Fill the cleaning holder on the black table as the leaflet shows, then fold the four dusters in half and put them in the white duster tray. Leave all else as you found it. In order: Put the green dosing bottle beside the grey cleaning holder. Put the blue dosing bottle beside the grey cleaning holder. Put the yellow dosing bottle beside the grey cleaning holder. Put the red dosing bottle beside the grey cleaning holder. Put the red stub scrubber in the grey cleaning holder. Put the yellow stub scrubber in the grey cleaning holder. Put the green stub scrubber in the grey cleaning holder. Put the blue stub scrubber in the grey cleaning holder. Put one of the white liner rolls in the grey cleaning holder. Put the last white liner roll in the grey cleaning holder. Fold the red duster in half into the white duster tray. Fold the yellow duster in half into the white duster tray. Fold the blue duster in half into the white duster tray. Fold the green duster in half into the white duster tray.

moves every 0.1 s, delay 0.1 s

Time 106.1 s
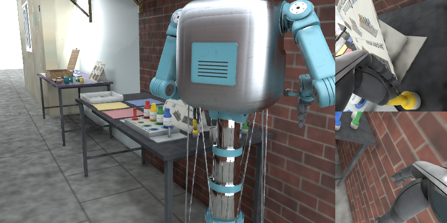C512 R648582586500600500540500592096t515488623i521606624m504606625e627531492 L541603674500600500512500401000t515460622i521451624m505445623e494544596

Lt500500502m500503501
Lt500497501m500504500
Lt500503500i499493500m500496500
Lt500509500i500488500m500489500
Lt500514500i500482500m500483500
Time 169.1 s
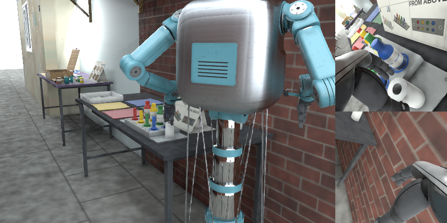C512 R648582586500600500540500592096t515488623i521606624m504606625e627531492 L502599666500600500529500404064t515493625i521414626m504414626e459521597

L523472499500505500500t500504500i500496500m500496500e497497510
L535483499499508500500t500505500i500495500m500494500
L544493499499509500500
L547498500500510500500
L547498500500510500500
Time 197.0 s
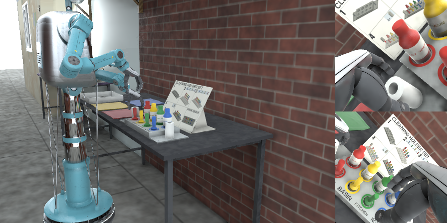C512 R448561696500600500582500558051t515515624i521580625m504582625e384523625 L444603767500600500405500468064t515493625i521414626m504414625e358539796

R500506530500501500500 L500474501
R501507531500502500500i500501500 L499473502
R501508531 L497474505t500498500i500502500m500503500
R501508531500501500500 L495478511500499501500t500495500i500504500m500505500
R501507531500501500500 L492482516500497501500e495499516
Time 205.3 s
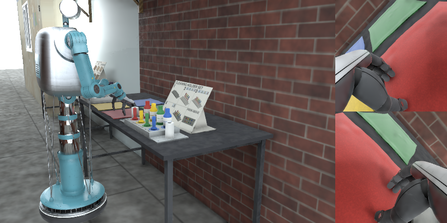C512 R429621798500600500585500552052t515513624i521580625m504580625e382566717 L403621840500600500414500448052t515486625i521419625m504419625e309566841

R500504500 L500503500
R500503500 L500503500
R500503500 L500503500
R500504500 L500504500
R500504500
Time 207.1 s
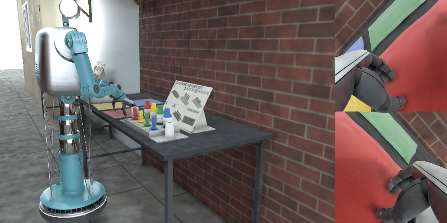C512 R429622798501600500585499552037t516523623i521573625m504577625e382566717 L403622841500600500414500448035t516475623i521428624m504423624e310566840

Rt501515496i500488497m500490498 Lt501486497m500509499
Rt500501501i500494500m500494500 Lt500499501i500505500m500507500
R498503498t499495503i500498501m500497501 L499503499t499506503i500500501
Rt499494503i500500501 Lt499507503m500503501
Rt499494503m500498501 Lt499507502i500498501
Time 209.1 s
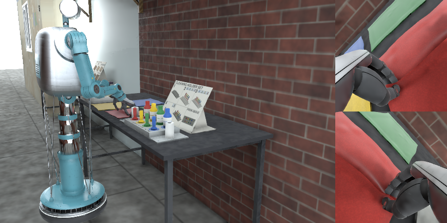C512 R429623799501600501585499552006t516540620i520560623m504563623e382566717 L403623840500600500414500448005t517458620i520441623m504436624e310566840

R499504499t501511497 L499504500t500493497i500507498
Rt500507498i500493498m500498500 Lt500495499i500505499m500503500
Rt500503499i500495499 Lt499499500i500503499
Rt501510497i499490498m500496500 Lt500493498i500507498m500504499
Rt501511496i499489497m500495499 Lt500490497i500509498m500506499
Rt501515494i499487496m501494498 Lt501486494i500511496m500507498
R499504498t502517493i500486495m501494498 Lt501485494i500512496
Lt501484493i499513495m501506498
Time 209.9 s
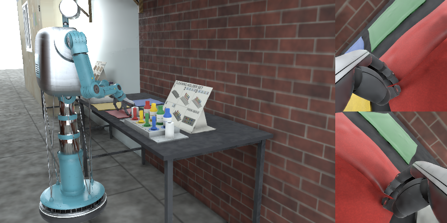C512 R429623799501600501585499552004t516540622i521559624m504560624e382566717 L403623841501600500414501448003t517459622i521442624m504439624e310566840

Li499513495
Rt501518493i498486495m500494498 Lt501483493m500506498
hold
L498503500
Rt502518492i500485494m500494497 Li500514495
Ri500484494
Lt501483493
Lm501506498
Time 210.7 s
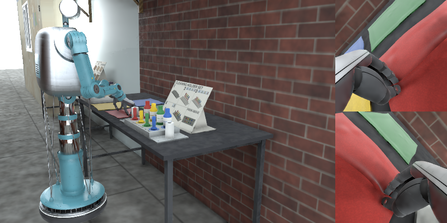C512 R429622799501600501585499552003t517540622i522558625m504558624e382566717 L403623840500600500414500448002t517458622i521442624m504441623e310566840

R499503499t501519492 L499503500i499515494
R499502498 L499501500t501482492
R499499499 L499498500
R500495499m500493498 L499495500
R500491499 L500490500
R500487499 L500486500
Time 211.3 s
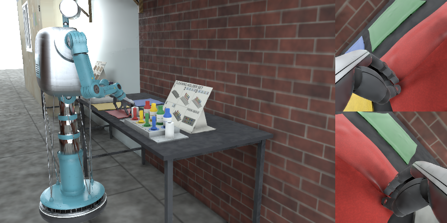C512 R429621798500600500585500552003t517540622i522558625m504558624e382566717 L402621840500600500414500448001t518458622i522442625m505443623e309566840

R500485500t501520492i498484494 L500484500
R500483501 L500484500
R500483500i499483494m501493497 L500483500
R500483500t502521491 L500483500
R500483500499500501500i500482493 L501483500
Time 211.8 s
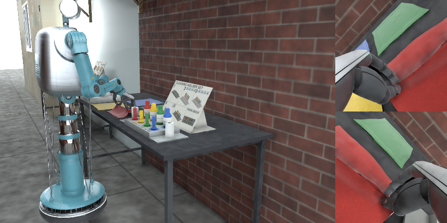C512 R429612798500600500585500552003t516540623i521558625m504557625e382566716 L402612840500600500414500448001t518458622i522442625m505443623e309566841

R501483500m500493497 L501483500
R501483500 L500483500
R500483500 L500483500
R500483500t501522490m500492496 L500483500
R500483500 L500483500
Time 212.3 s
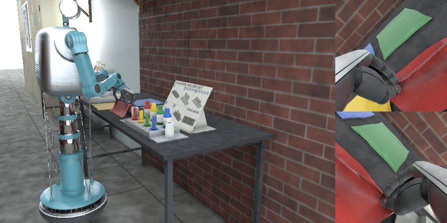C512 R429603798499600500585501552002t517540623i522557625m504557625e384565717 L403603840500600500414500448001t518458622i522442625m505443623e310565842

R500483500 L500483500m500505498
R500484500 L500483500
R500483501 L500483500
R500483501 L501483500500499501500e507498504
R500483500 L501483500i498516494
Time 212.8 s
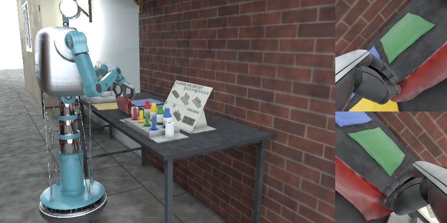C512 R429593798499600500585501552002t517540623i522557625m504557625e386565718 L402593840500600500414500448001t518458622i522442625m504443623e312565843

R500483500 L500484500
R500483500e508498504 L500483500
R500483500499501500500 L500483500t501481492m500505498
R501484500 L500483500e507498506
R501484500500500500500e509497504 L500484500e508495513
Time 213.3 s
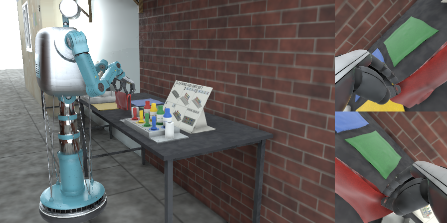C512 R429584798499600499586501551002t517540623i522557625m504557625e389564721 L403584840499600500415499448001t517459622i521442625m504443624e316564844

R500486500e513495500 L500486500i499517493m500506498e508494513
R500488500e513495500 L500488500t501480491e506496507
R500492500e509497501 L500491500
R500494500e505498501 L500494500
R500496500 L500496500
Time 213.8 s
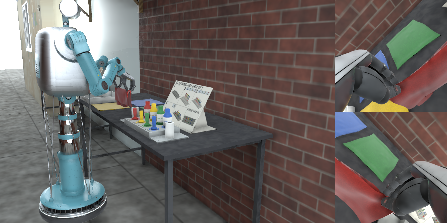C512 R429578798500600499586501551002t517540623i522557625m504557625e394562722 L403577840499600500415499448001t516458622i520442625m504444624e320562848

hold
hold
hold
hold
hold
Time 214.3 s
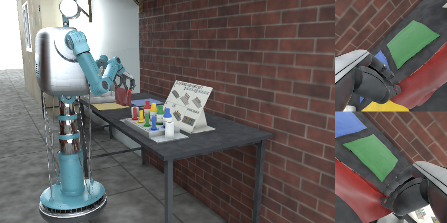C512 R429577798499600499586501551002t517540623i522557625m504557625e395562722 L403577840499600500415499448001t516458622i520442625m504444624e321562848

hold
hold
hold
hold
hold
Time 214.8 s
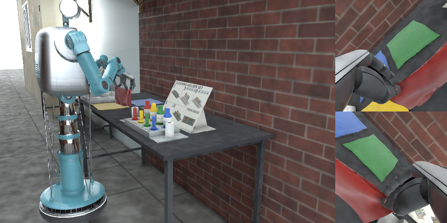C512 R429577798499600499586501551002t517540623i522557625m504557625e395562722 L403577840499600500415499448001t516458622i520442625m504444624e321562848

hold
hold
hold
hold
hold
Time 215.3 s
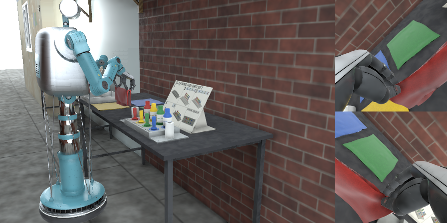C512 R429577798499600499586501551002t517540623i522557625m504557625e395562722 L403577840499600500415499448001t516458622i520442625m504444624e321562848

hold
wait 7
R499499499 L499499500
R498497498 L498497500
R497495498 L497495499
R495493497 L496494498500501499500
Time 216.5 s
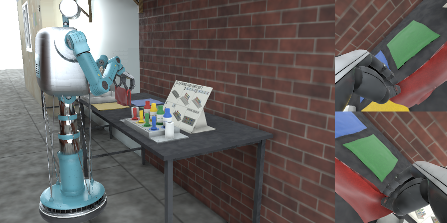C512 R429576798499600499586501551002t517540623i522557625m504557625e395562722 L402576840499600500415499448001t516458622i520442625m504444624e321562848

R494491497 L495492497
R493491496 L494491497
R494491496501500500500 L495491497
R495493497 L496493497
R496495498 L497495498500501500500
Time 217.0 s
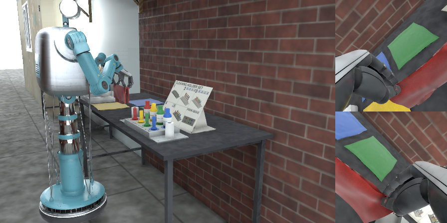C512 R426572796500600500586500551002t517540623i522557625m504557625e394562722 L400572839500600500414500448001t516458622i520442625m504444624e320562848

R497496499 L498497499
L499498500
hold
hold
hold
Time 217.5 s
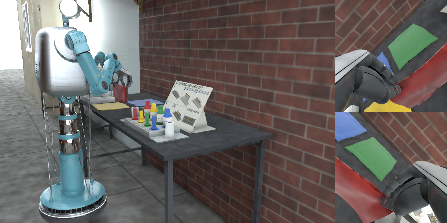C512 R424570795499600500586500551002t517540623i522557625m504557625e394562723 L399570838500600500414500449001t516458622i520442625m504444624e321562848

hold
B500501500
B500505500
B499512500
B499520500
